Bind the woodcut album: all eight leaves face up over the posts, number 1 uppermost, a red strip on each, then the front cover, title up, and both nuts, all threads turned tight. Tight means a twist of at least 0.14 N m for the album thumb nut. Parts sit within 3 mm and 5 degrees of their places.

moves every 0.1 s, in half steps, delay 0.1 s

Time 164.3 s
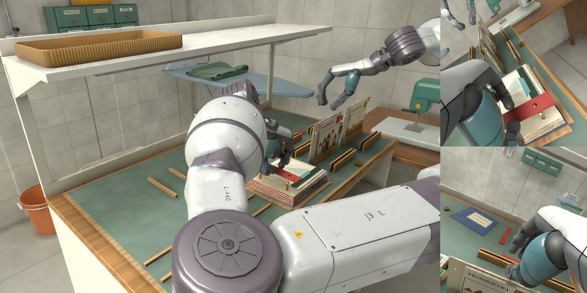C525 R595583494470595503434477571020t522548653i530590655m505588655e741538508 L538609439505600498427502431009t524464633i527423635m509445581e499571315

R512520495501498502500
R501512502
R500506500
hold
R500500500
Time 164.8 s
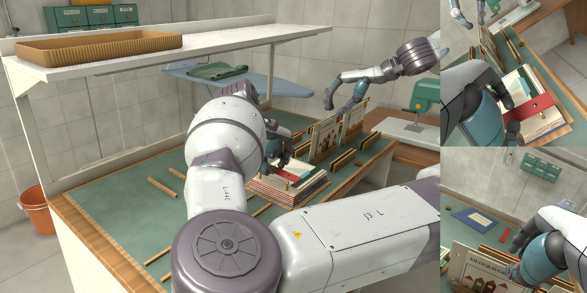C525 R597586493468595505434474570020t522548653i530590655m505588655e743541509 L538609439505600497427502431009t524464633i527423635m509445581e499571315

hold
R498502501 L500502500
R498508501 L499504498500498500500
R500516500 L496508498
R500524500502500499500 L495510497497498500500
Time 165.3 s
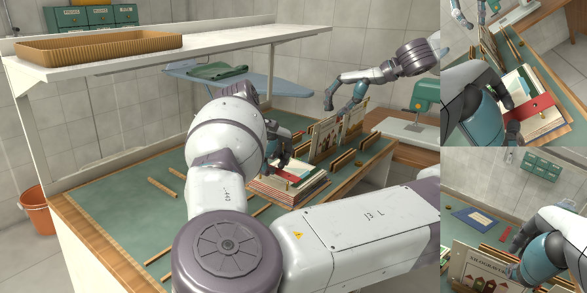C525 R597587493468595505434474570020t522548653i530590655m505588655e742541509 L538610439505600497428502431009t524464633i527423635m509445581e499571315

R500530500e495510504 L496512498
R498534501e493512504 L496514498500498500500
R500532500e495514504 L499514498
R500528500e500518506 L500510497
R500520500e498514504 L500508500
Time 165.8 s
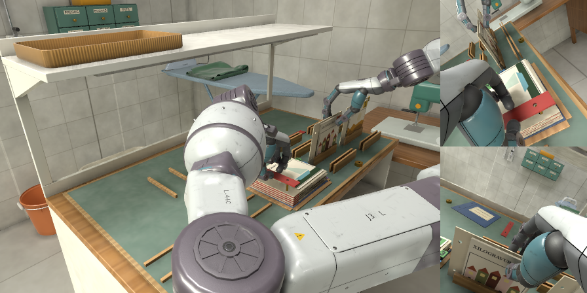C525 R597595493469595505433474570020t522548653i530590655m505588655e741544510 L537613438505600497429501430009t524464633i527424635m509445581e500571313

R500514503e500510503
Re500500500
L500500500
hold
hold
